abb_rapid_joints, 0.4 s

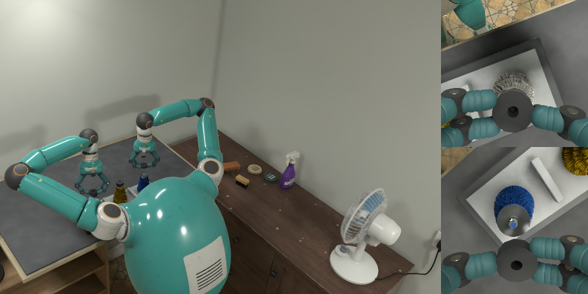R joints 129 65 -74 126 -60 90 -146, 336 -99 167, 0 -1 -100, 56 83 0, 23, tips 0 -21 129, 12 19 130, -12 20 131. L joints 123 68 -75 122 -52 99 148, 320 154 150, -25 11 -96, 41 91 0, 23, tips 0 21 129, 12 -22 131, -12 -18 130. Torso joints 431. Base. Camera -915 769 1323, 57 -61 -56, -67 -73 11
T_ROB_R: MoveAbsJ [128.9,64.7,-73.7,125.5,-60.2,90.3,-145.6], vmax, fine, tool0;
T_ROB_R: g_MoveTo 23.4;
T_ROB_R: Set_thumb [0.0,-21.0,129.2];
T_ROB_R: Set_index [11.5,19.3,129.7];
T_ROB_R: Set_middle [-11.5,19.6,131.2];
T_ROB_L: MoveAbsJ [122.7,68.1,-75.5,121.7,-52.4,98.8,148.1], vmax, fine, tool0;
T_ROB_L: g_MoveTo 23.4;
T_ROB_L: Set_thumb [0.0,20.9,129.2];
T_ROB_L: Set_index [11.5,-21.6,130.8];
T_ROB_L: Set_middle [-11.5,-17.7,129.9];
Set_torso [431.1];
Set_base [0.0,0.0,0.0];

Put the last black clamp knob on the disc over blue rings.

T_ROB_R: MoveAbsJ [128.8,64.6,-73.6,125.7,-60.3,90.1,-145.7], vmax, fine, tool0;
T_ROB_R: g_MoveTo 8.6;
T_ROB_R: Set_thumb [0.0,-16.7,127.3];
T_ROB_R: Set_index [11.5,16.0,128.7];
T_ROB_R: Set_middle [-11.5,15.4,129.6];
T_ROB_L: MoveAbsJ [122.7,68.2,-75.4,121.7,-52.4,98.8,147.9], vmax, fine, tool0;
T_ROB_L: g_MoveTo 8.5;
T_ROB_L: Set_thumb [0.0,18.7,128.4];
T_ROB_L: Set_index [11.5,-16.2,128.8];
T_ROB_L: Set_middle [-11.5,-16.7,128.9];
Set_base [0.0,0.2,0.0];
